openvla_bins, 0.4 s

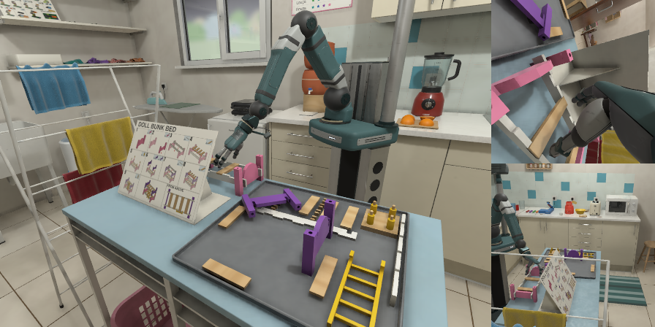R -76 -14 1024, -36 73 58, -56 33 -76, 90, tips 16 -6 124, 21 97 125, 4 100 125. Base. Camera 462, -4 -93 -37

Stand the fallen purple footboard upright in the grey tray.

134 113 91 157 98 95 137 128 141 128 128 118 128 128 117 128 128 128 128
